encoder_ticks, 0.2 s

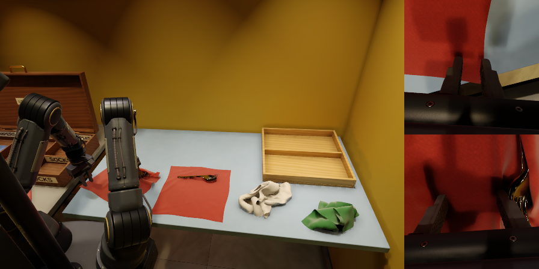R joints -34 53 -10 98 -21 39 -16, 450 -4 796, 5 -3 -100, 87 -49 6, 64. L joints -48 50 -61 117 -143 -39 35, 402 196 816, 0 0 -100, -92 40 0, 23. Torso joints 465. Base. Camera -357 -533 1634, 81 18 -56, 17 -98 -7
1659,2653,1936,3161,1811,2487,1864,64,1505,2623,1358,3374,422,1608,2450,23,465,0,0,2048

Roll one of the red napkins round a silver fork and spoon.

1662,2656,1935,3159,1810,2486,1861,67,1505,2622,1358,3374,422,1607,2450,23,465,0,0,2048
